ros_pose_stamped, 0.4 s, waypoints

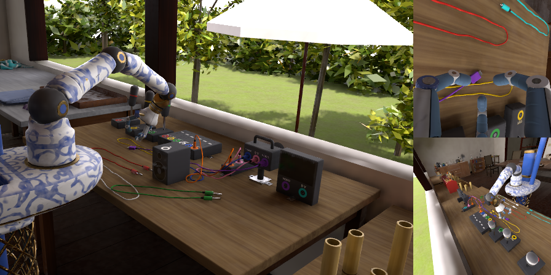R 541 265 824, -40 41 -82, 38 89 26, 43, tips 0 -30 132, 26 15 133, -26 15 133. Base. Camera -421 -1157 1376, 67 68 -31, 72 -69 5
pose: {position: {x: 0.5405, y: 0.2655, z: 0.8236}, orientation: {x: -0.154, y: -0.941, z: -0.177, w: 0.243}}
gripper: {position: 0.0435}
thumb: {thumb_x: 0.0000, thumb_y: -0.0296, thumb_z: 0.1320}
index: {index_x: 0.0257, index_y: 0.0149, index_z: 0.1326}
middle: {middle_x: -0.0259, middle_y: 0.0150, middle_z: 0.1326}
base: {forward: 0.0000, left: 0.0000, turn_left: 0.000}

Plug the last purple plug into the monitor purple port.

pose: {position: {x: 0.5386, y: 0.2713, z: 0.8197}, orientation: {x: -0.285, y: -0.948, z: -0.068, w: 0.125}}
gripper: {position: 0.0446}
thumb: {thumb_x: 0.0000, thumb_y: -0.0300, thumb_z: 0.1320}
index: {index_x: 0.0258, index_y: 0.0149, index_z: 0.1325}
middle: {middle_x: -0.0263, middle_y: 0.0150, middle_z: 0.1325}
base: {forward: 0.0000, left: 0.0002, turn_left: 0.000}
